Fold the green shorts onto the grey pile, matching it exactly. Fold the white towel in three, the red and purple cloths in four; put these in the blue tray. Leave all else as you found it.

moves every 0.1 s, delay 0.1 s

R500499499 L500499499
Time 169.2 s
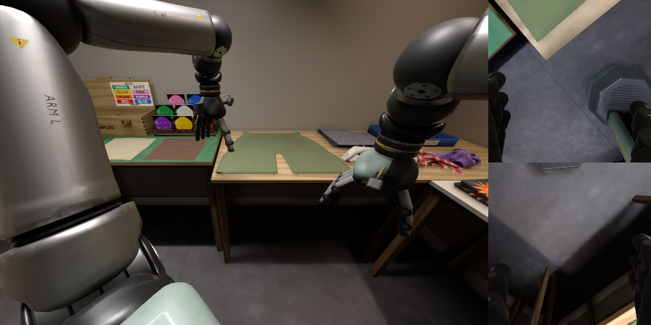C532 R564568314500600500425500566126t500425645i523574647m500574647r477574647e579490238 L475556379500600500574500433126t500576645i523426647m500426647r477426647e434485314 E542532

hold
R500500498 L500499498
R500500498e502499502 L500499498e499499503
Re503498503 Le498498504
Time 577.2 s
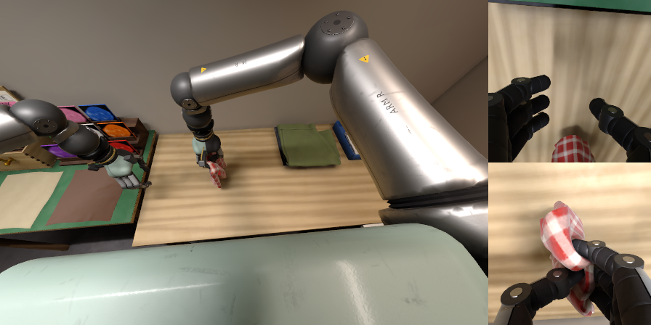C558 R468631335500600500400500491000t500505635i523509647m500517650r477509646e536532326 L405635321516599507491494599042t500531645i523471646m500471647r477471646e357542256 E495558

hold
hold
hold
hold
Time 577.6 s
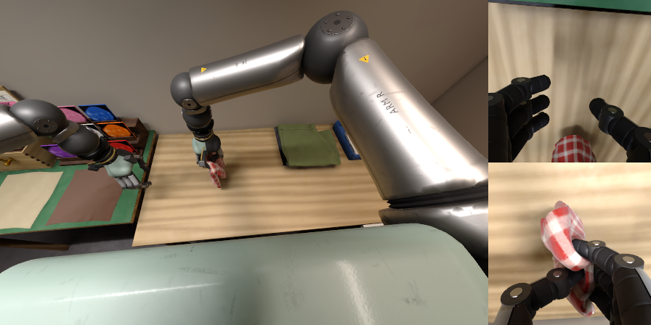C558 R468631335500600500400500491000t500505635i523509647m500517650r477509646e536532326 L405635321516599507491494599042t500531645i523471646m500471647r477471646e357542256 E495558

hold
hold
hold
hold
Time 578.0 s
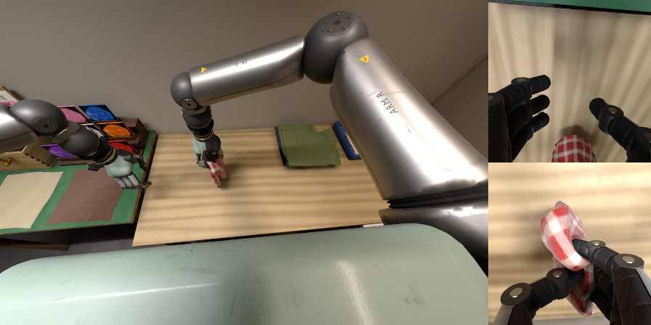C558 R468631335500600500400500491000t500505635i523509647m500517650r477509646e536532326 L405635321516599507491494599042t500531645i523471646m500471647r477471646e357542256 E495558

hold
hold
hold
B504495500
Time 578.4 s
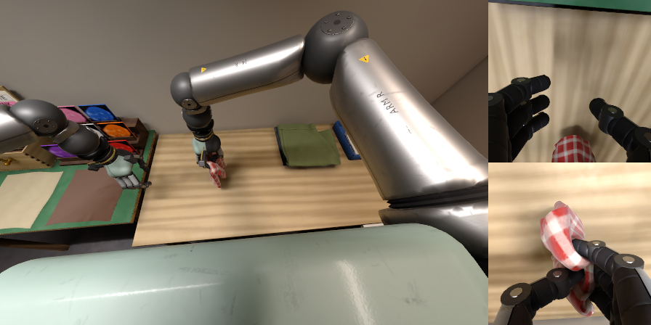C558 R468631335500600500400500491000t500505635i523509647m500517650r477509646e536532326 L405635321516599507491494599042t500531645i523471646m500471647r477471646e357542256 E495558

B510485500
B518473500
R505500502 B525463499
B531456499
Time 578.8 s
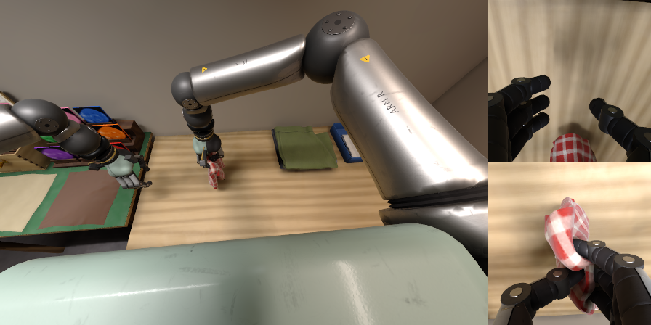C558 R469631336500600500400500491000t500505635i523509647m500517650r477509646e539532328 L406635322516598507491494599042t500531645i523471646m500471647r477471646e359541259 E495558

B534451499
B536449500
B534451500
B531456500
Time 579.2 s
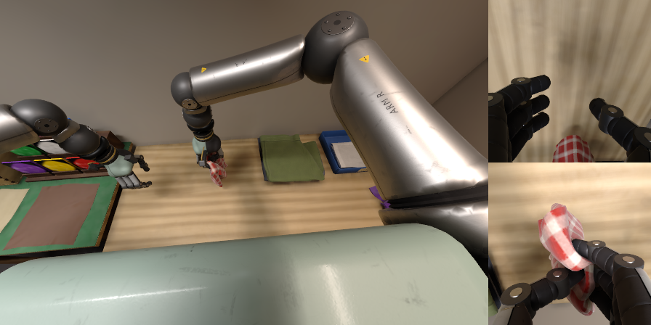C558 R468631335500600499400500491000t500505635i523509647m500517650r477509646e536531326 L405635321516599507491495599042t500531645i523471646m500471647r477471646e357541256 E495558

B526462499
B520470499
B513481500
B506492500
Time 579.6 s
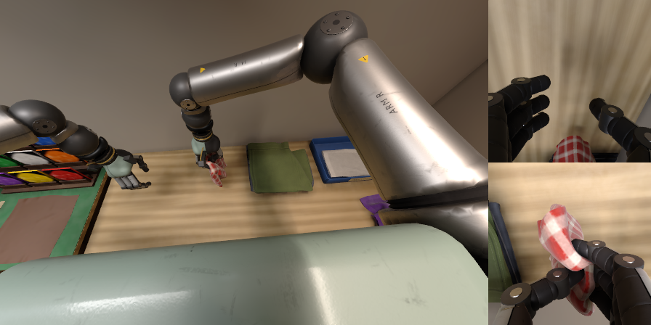C558 R467631335499600499400499491000t500505635i523509647m500517650r477509646e535531325 L404635320515599507491495599042t500531645i523471646m500471647r477471646e356542255 E495558

hold
hold
hold
R503500501
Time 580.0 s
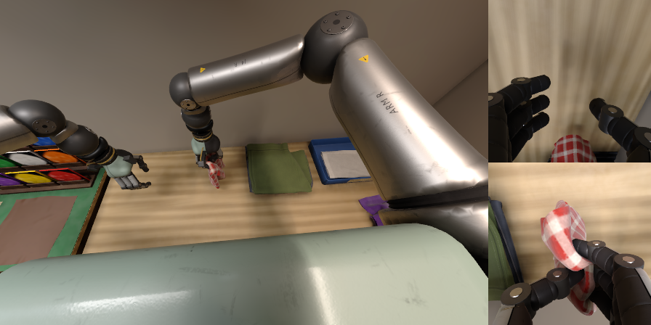C558 R468630335500600500400500491000t500505635i523509647m500517650r477509646e537531327 L405635321516598507490494599042t500531645i523471646m500471647r477471646e358542257 E495558

hold
hold
hold
hold
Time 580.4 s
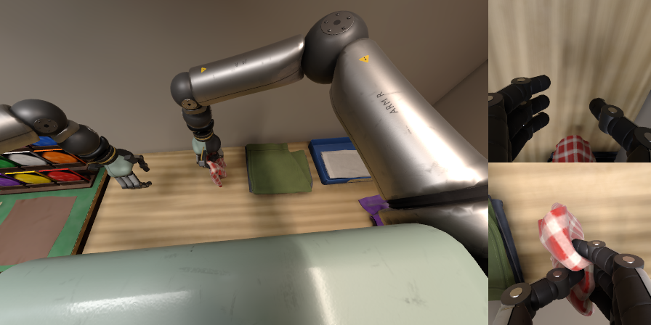C558 R468631335500600499400500491000t500505635i523509647m500517650r477509646e536532326 L405635321516599507491495599042t500531645i523471646m500471647r477471646e357542256 E495558

hold
hold
hold
R516494503
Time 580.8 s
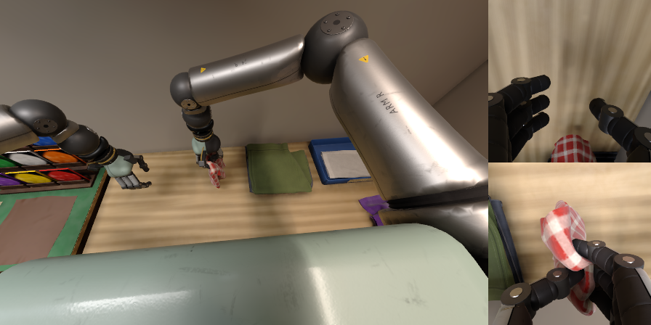C558 R468631335500600500400500491000t500505635i523509647m500517650r477509646e536532326 L405635321516599507491494599042t500531645i523471646m500471647r477471646e357542256 E495558

R529488505
R534485506
R533486505
R533486506 L501499499
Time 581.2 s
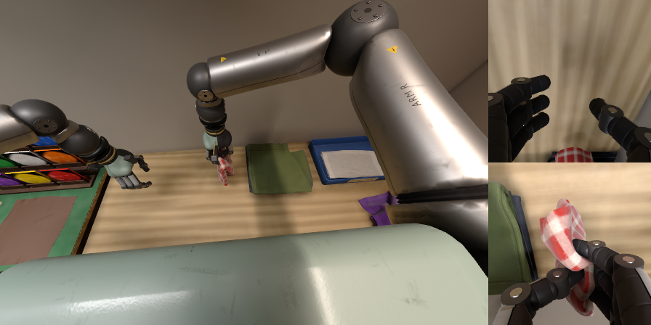C558 R481625338499600500400499491000t500505635i523509647m500517650r477509646e549528328 L405635321516599507491494599042t500531645i523471646m500471647r477471646e357542256 E495558

R532486506e527486498
R532486506e525479495
R533486506e524479493
R534486505
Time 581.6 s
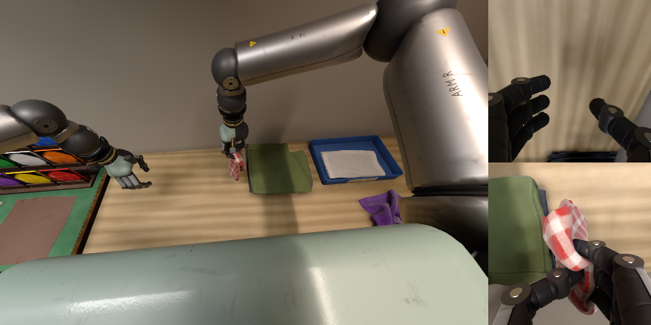C558 R494620341500600500400500491000t500505635i523509647m500517650r477509646e562520326 L405635321516598507491495599042t500531645i523471646m500471647r477471646e357542256 E495558

R533486506
R533486506
R534487506
R540492506500500499500
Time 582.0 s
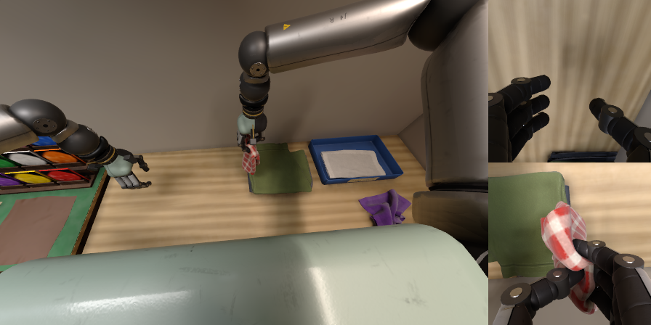C558 R509614344499600500400499491000t500505635i523509647m500517650r477509646e575516323 L405635321516598507491494599042t500531645i523471646m500471647r477471646e357542256 E495558

R548498505e534496489
R552500505500500499500
R552499505
R551500505500500499500
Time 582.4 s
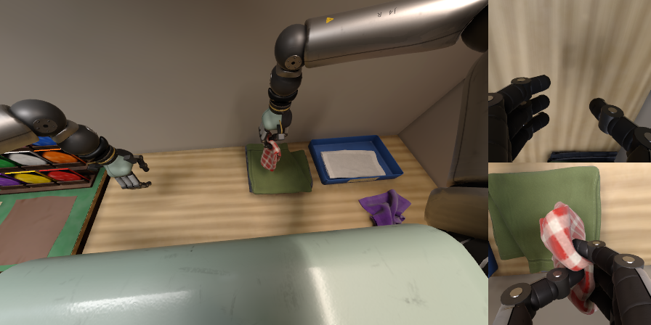C558 R529613347501600500400501491000t500505635i523509647m500517650r477509646e592516317 L405635321516598507491494599042t500531645i523471646m500471647r477471646e357542256 E495558

R551500506500500498500
R551500505e530502483
R551500505e530502481
R552500505e529503480
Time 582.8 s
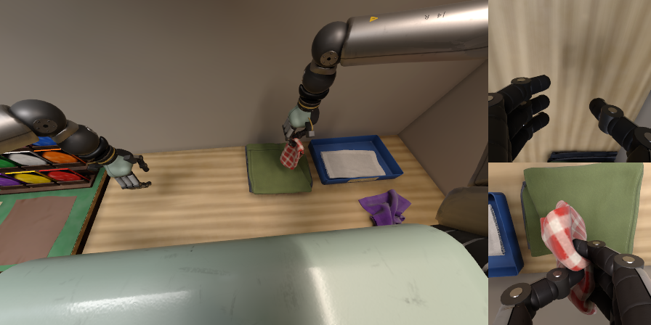C558 R551614350502600500400502491000t500505635i523509647m500517650r477509646e606517309 L405635321516598507491495599042t500531645i523471646m500471647r477471646e357542256 E495558

R552500505501500499500
R552500505501500498500
R551500506
R550500505500500499500
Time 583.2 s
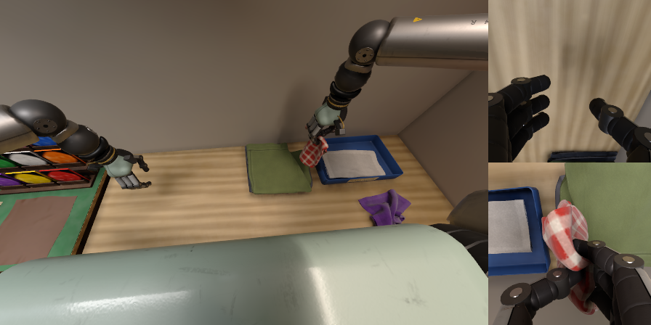C558 R573614353503600501400503491000t500505635i523509647m500517650r477509646e618520300 L405635321516599507491494599042t500531645i523471646m500471647r477471646e356542256 E495558

R551500505e516504484
R551499505500500498500
R550499505
R551500505
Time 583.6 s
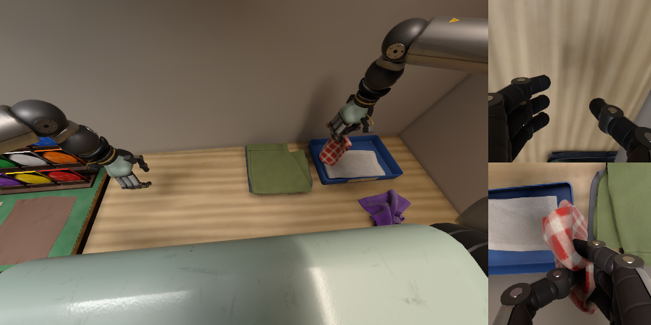C558 R595615356504600500401504491000t500505635i523509647m500517650r477509646e625523293 L405635321516599507491494599042t500531645i523471646m500471647r477471646e356542257 E495558

R550501505
R545503504500500498500
R541504503
R538505502
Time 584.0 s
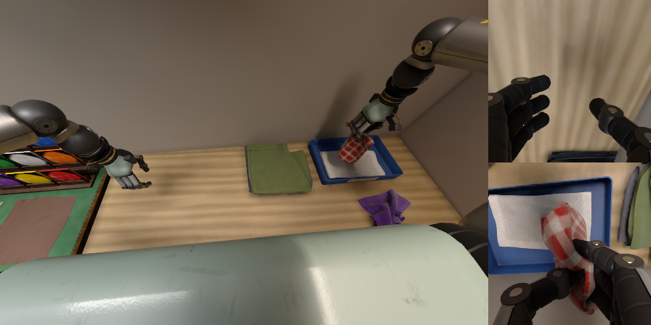C558 R615616358505600500401505491000t500505635i523509647m500517650r477509646e628526289 L405635321516599507491494599042t500531645i523471646m500471647r477471646e356542256 E495558

R537506502501500499500
R537506502
R537505502501500498500
R537505502
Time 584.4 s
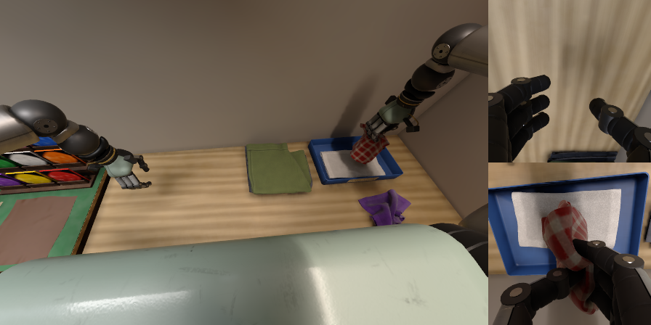C558 R632619360506600501401507491000t500505635i523509647m500517650r477509646e630529288 L405635321516599507491494599042t500531645i523471646m500471647r477471646e356542256 E495558

R538506502
R538505503500500499500
R538505502e495510511
R537505502500500498500e494511512
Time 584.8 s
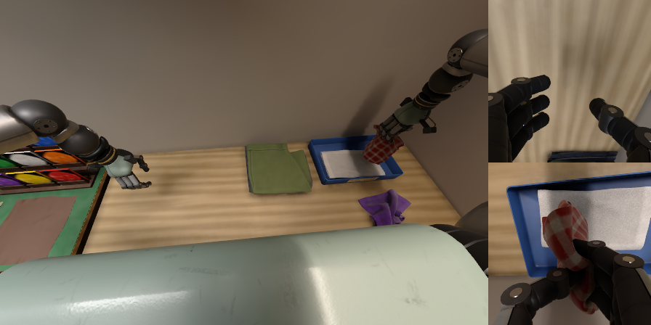C558 R649622361507600500401507491000t500505635i523509647m500517650r477509646e629532291 L405635321516599507491494599042t500531645i523471646m500471647r477471646e356542256 E495558

R535506502e493513513
R526506502
R517508500
R513508500
